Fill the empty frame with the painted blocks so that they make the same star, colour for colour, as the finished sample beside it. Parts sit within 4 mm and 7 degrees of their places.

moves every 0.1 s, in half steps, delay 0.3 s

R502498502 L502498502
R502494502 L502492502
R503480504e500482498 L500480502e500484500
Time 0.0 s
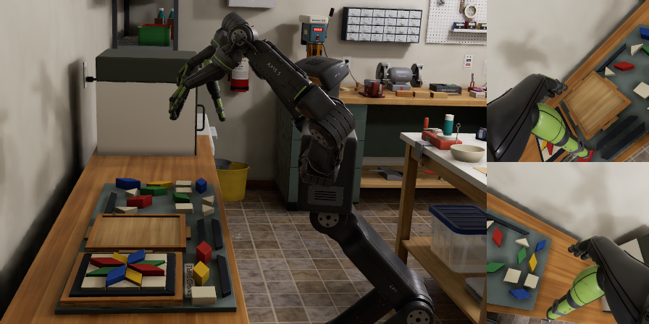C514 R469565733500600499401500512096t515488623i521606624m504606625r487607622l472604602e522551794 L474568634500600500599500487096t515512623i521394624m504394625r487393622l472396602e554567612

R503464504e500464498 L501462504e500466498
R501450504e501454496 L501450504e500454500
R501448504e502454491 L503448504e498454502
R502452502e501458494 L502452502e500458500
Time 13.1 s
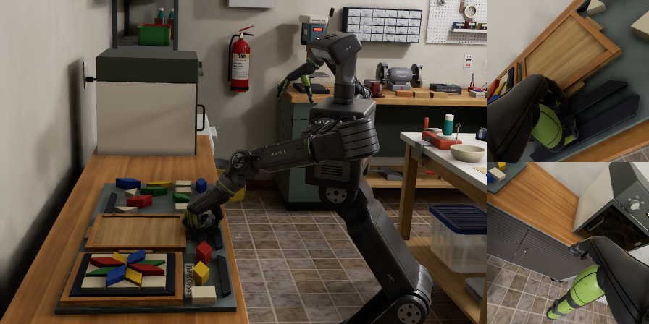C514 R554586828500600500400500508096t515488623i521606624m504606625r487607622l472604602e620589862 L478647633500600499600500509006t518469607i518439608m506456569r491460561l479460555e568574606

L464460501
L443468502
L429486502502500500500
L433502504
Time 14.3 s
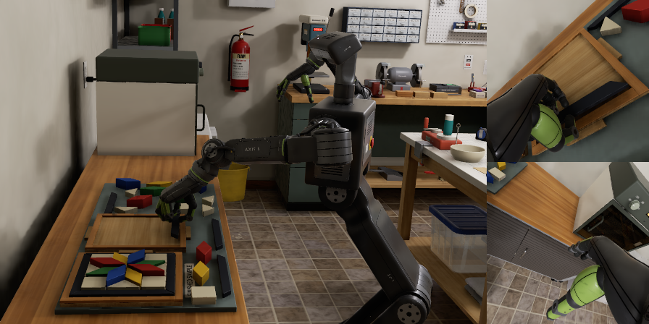C514 R554586828500600500400500508096t515488623i521606624m504606625r487607622l472604602e620589862 L460640633500600500600500508006t518469607i518439608m506456566r490459559l478459554e554579605

L500510498
L500510500
L500510502
L500508502
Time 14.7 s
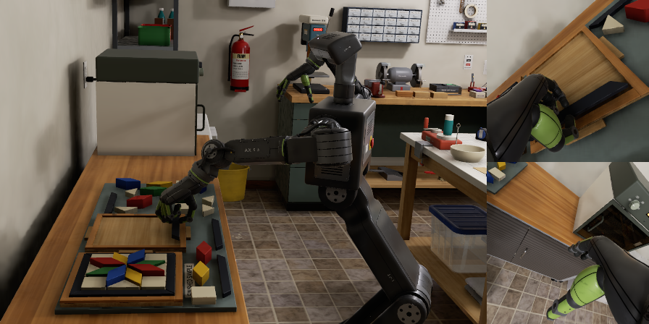C514 R554586828500600500400500508096t515488623i521606624m504606625r487607622l472604602e620589862 L460641633501600502599499510006t518469607i518439608m506456566r490459559l478459554e554579605

L498506502
hold
L500502500
L502502500
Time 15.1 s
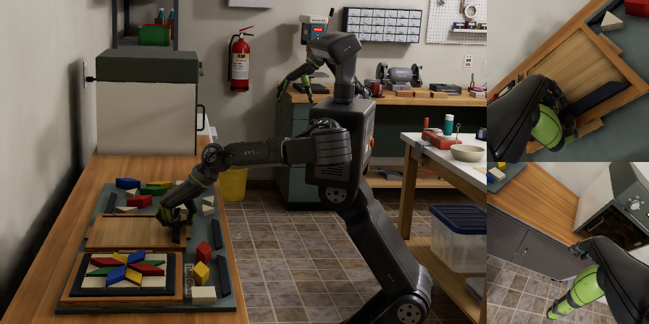C514 R554586828500600500400500508096t515488623i521606624m504606625r487607622l472604602e620589862 L461644633501600502599499510006t518469607i518439608m506456566r490459559l478459554e553579605

L502502502
L502502502
hold
hold
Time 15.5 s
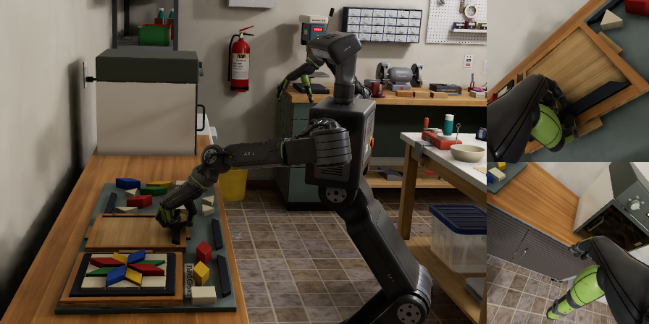C514 R554586828500600500400500508096t515488623i521606624m504606625r487607622l472604602e620589862 L461644633501600502599499510006t518469607i518439608m506456566r490459559l478459554e553579605

hold
hold
hold
L502498502
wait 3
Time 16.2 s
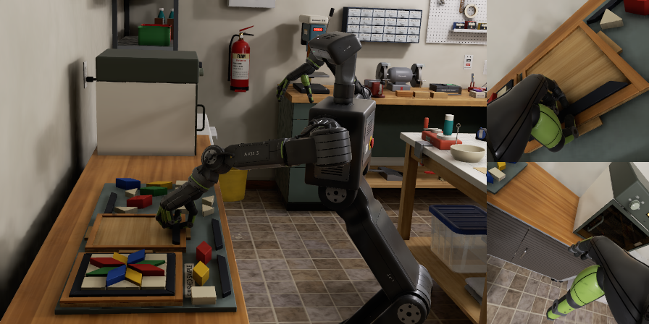C514 R554586828500600500400500508096t515488623i521606624m504606625r487607622l472604602e620589862 L461645633501600502599499510006t518468607i518438608m506456566r490459559l478459554e553579605

Lt500498499i500502499
Lt500499500i500501500
Lt500502500i500498500
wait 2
Lm500500504r500500502l500501502
L498496500m500500506r500502503l501502503
L498490500m500500506r500502503
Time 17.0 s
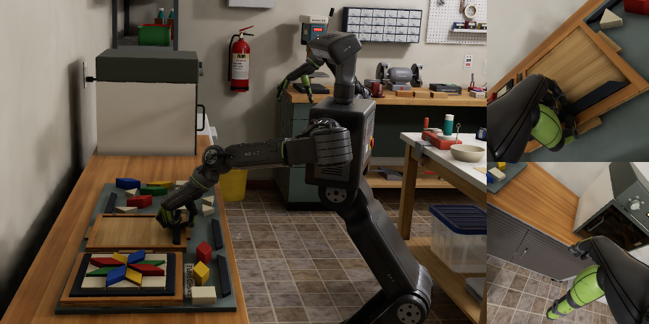C514 R554586828500600500400500508096t515488623i521606624m504606625r487607622l472604602e620589862 L461645633501600502599499510009t518470606i518437608m506456566r490459559l478459554e553579605

L508484500r500501503l501501503
L523480501m500500502
L546480503
L574486503498502500500m500500501r500499501l500500501e571474508
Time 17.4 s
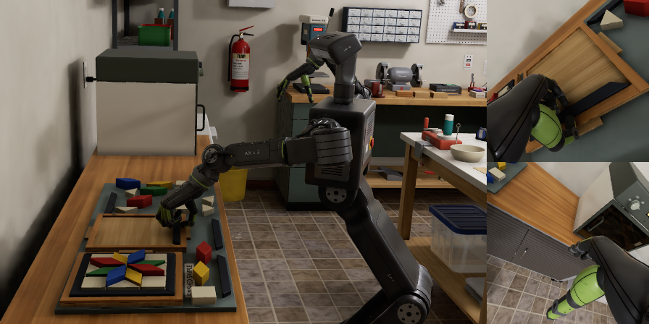C514 R554586828500600500400500508096t515488623i521606624m504606625r487607622l472604602e620589862 L461644633501600502599499510009t518470607i518436608m506457572r490461563l479461557e553579605

L593494503498504500500r500499501e592474512
L595500503498504502500r500499501
L576506503
L547516502r500500501
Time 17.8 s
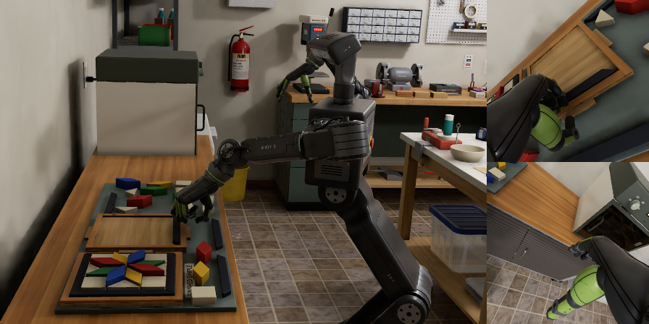C514 R554586828500600500400500508096t515488623i521606624m504606625r487607622l472604602e620589862 L473641633501600500600499510009t518470607i518436608m506457574r490460565l479462559e563575606

L521514502
L504508501
hold
hold
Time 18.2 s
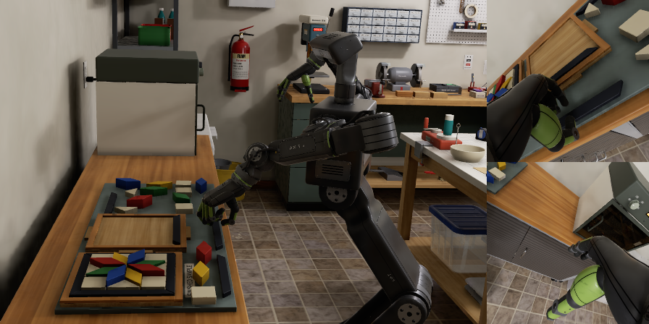C514 R555586828500600500400500508096t515488623i521606624m504606625r487607622l472604602e620589862 L488642634499600500600501508009t518470607i518436608m506457574r490460566l479461559e579571609

L500498500
L500502500
L500510502
L498512502
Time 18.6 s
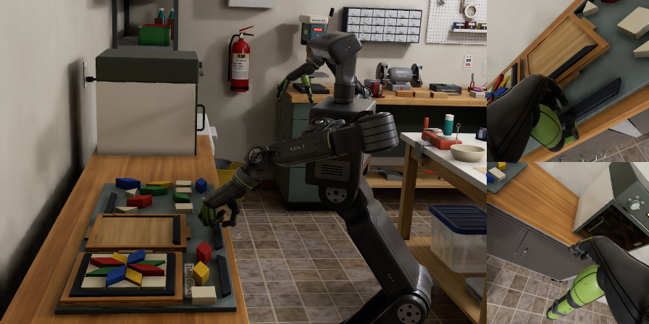C514 R554586828500600500400500508096t515488623i521606624m504606625r487607622l472604602e620589862 L488643634500600500600500508009t518470607i518436608m506457574r490460566l479462559e580571610

L498512502
L498508500
hold
hold
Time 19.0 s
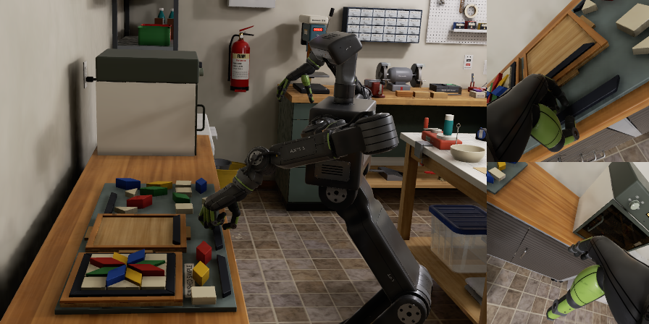C514 R554586828500600500400500508096t515488623i521606624m504606625r487607622l472604602e620589862 L488645634500600500600500508009t518470607i518436608m506457574r490460566l479462559e580571609

hold
hold
hold
L496500501
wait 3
Lt500495500i500505500
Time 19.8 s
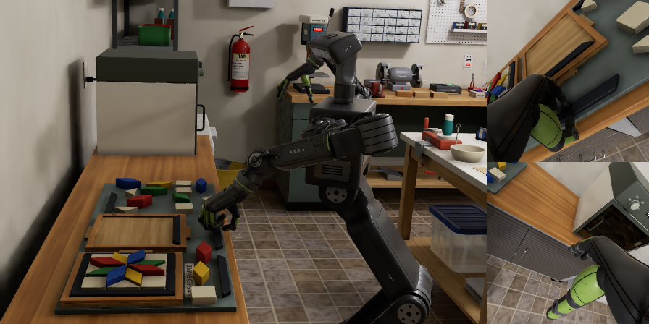C514 R554586828500600500400500508096t515488623i521606624m504606625r487607622l472604602e620589862 L488646634500600500600500508009t518470607i518436608m506457574r490460566l479462559e579572609

hold
Li500505500
Lt500498500i501504500
hold
Lt500498500
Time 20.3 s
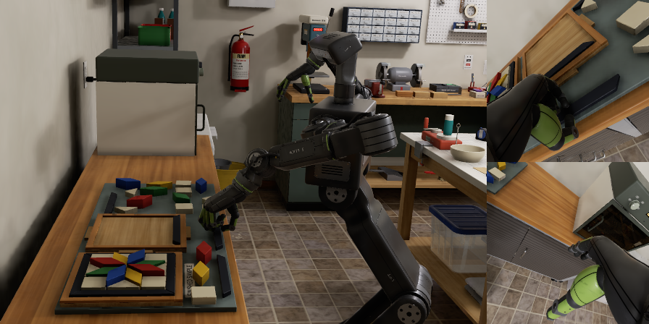C514 R554586828500600500400500508096t515488623i521606624m504606625r487607622l472604602e620589862 L488646634500600500600500508004t518467607i518440608m506457574r490460566l479462559e579572609

Lt500498500
Lt500500499i500502499m500500499r500500499l500499500
Lt500499500i499500500m500500501r500499500
Lt500499499i500502499m500500499r500500499
Lt500499500i500499500m500500501r500500501
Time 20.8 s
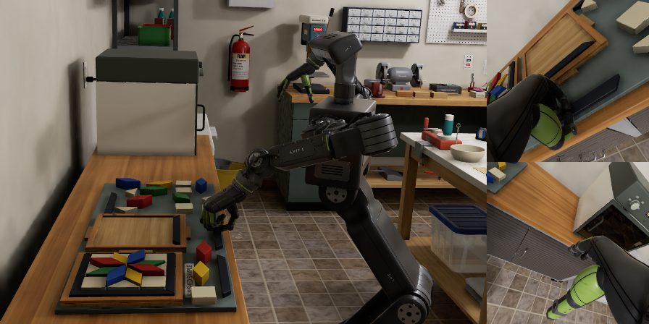C514 R554586828500600500400500508096t515488623i521606624m504606625r487607622l472604602e620589862 L488646634500600500600500508000t518463607i519444608m506457574r490460566l479461559e579572609

L498494502
L498486502
L498476500
L489464496500492500500
L475452489500480500500
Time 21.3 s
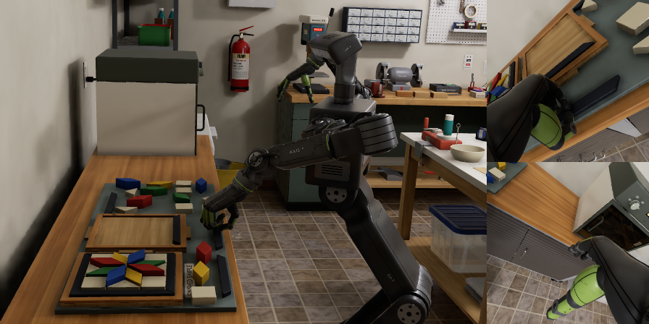C514 R554586828500600500400500508096t515488623i521606624m504606625r487607622l472604602e620589862 L488645634500600500600500508000t518463606i519444608m506457575r490460566l478461559e579572609

L457456478500464498500
L439472470500448498500e431516482
L427486464498438500500e410528480
L425494464498434502500
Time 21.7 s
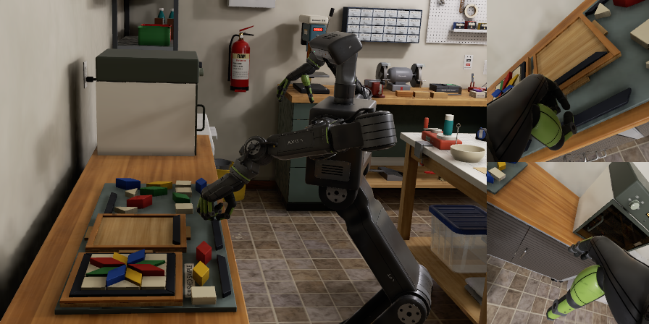C514 R555586828500600500400500508096t515488623i521606624m504606625r487607622l472604602e620589862 L485637632500600500598500518000t518463606i519444608m506457575r490460566l478461559e579570610

L429498464498432500500
L432500465498430500500
L432500467498430500500
L432500467498430500500
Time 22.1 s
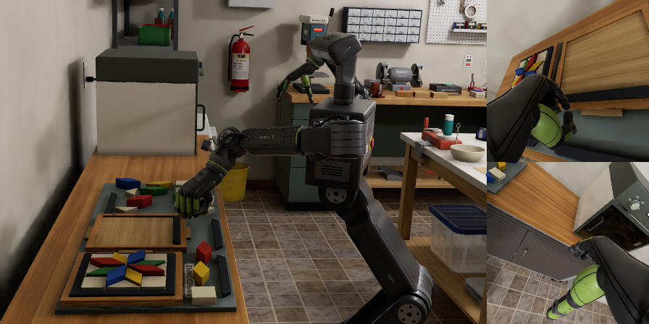C514 R554586827500600500400500508096t515488623i521606624m504606625r487607622l472604602e620590862 L470634624500600500580500560000t518463606i519444608m506457575r490460566l478461559e562575606

L432500465498432500500
L429500464498434500500
L432504465498440500500
L436512468498448500500
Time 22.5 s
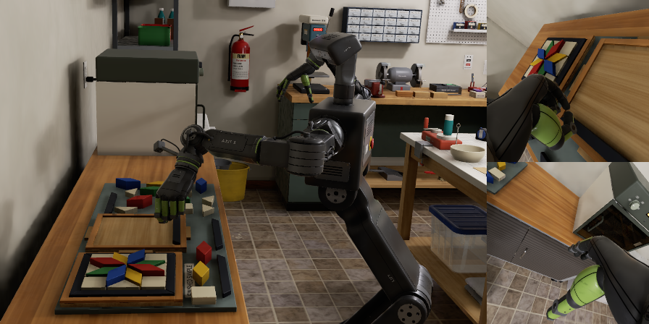C514 R554586828500600500400500508096t515488623i521606624m504606625r487607622l472604602e620590862 L456634616500600500539500592000t518463606i519444608m506457575r490460566l478461559e538585607

L450520474498462500500e434530544
L470524484498480500500
L488518492498492500500
L498508498
